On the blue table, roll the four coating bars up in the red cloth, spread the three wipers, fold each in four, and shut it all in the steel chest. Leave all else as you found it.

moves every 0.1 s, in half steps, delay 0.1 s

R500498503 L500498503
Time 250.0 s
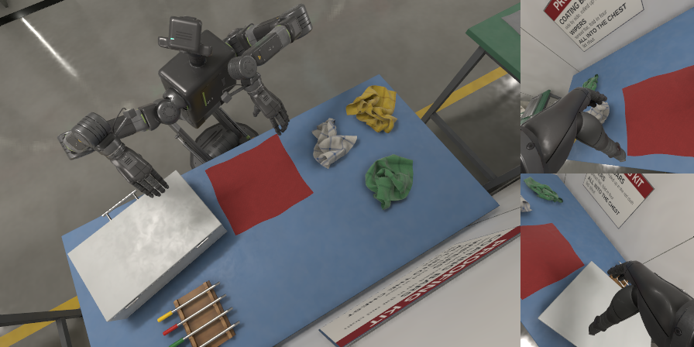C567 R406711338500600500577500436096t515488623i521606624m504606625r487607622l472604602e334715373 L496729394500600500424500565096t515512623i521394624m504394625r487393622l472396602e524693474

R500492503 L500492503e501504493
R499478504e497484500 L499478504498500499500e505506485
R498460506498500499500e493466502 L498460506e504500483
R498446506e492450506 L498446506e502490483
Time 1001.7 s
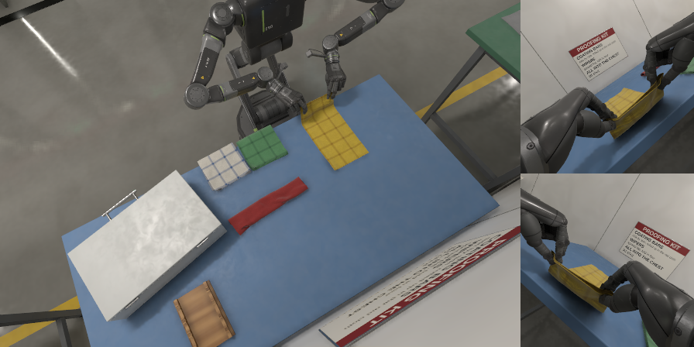C567 R535776439550582471559444443000t515537625i526549625m507553627r490543556l478542551e425737434 L566776456497582443483556581000t516462626i527452625m507451626r490457556l478458551e629723540

R512464471515500510500 L516464472515500505500
R513468469515500510500 L518466470516500506500e501448493
R515472468513500509500 L518470470518500507500e498446490
R515474468513500509500 L516474469516500509500e496450489
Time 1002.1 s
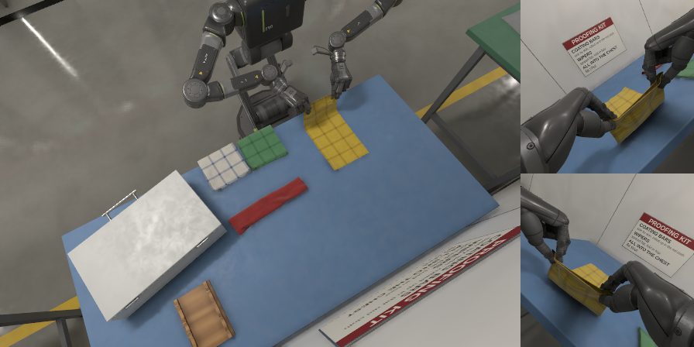C567 R538769434544587480563454437000t515537625i526549625m507553627r490543556l478542551e427729431 L569770450493588452482546587000t516462626i527452625m507451626r490457556l478458551e629713539

R515474468515500510500 L517474468515500507500
R515474468515500510500 L519476469516500506500
R516476466515500510500e513456491 L519476469516500506500
R517478465512500510500e521456491 L519478466516500506500
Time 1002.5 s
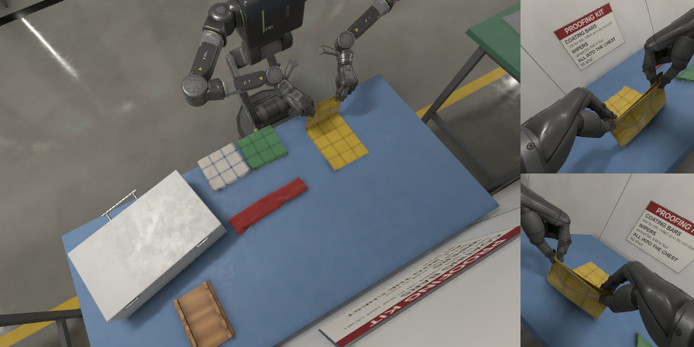C567 R541765427538592490566465433000t515537625i526549625m507552627r490543556l478542551e430721429 L572766444489592463479535592000t516463626i527452625m507451626r490457556l478458551e627705536

R517482462514500512500 L520480464516500506500
R518486460515502510500 L524484460518500507500
R519490456516502512500 L524490457518498507500
R521492455516502512500 L525494456518498507500e473454464
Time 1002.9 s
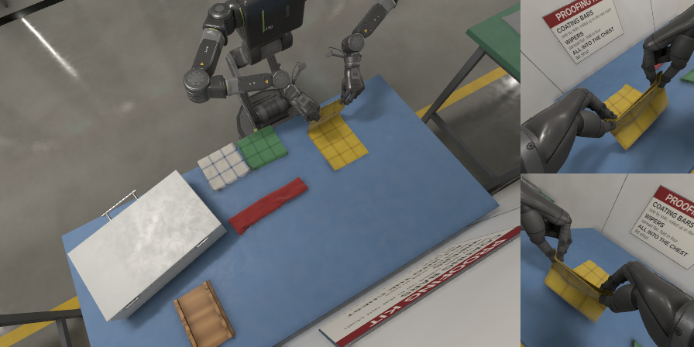C567 R545762420531595499568477430000t515537625i526549625m507552627r490543556l478542551e436714428 L576763436484595474478522595000t516463626i526452625m507451626r490457556l478458551e624696531

R522496453516504512500 L525496456518498507500e469454460
R521498455515504510500 L526496454518496507500e472472460
R521502457513502509500 L524500457516496506500e480500462
R518506460512502508500 L523504461513498506500e488516468
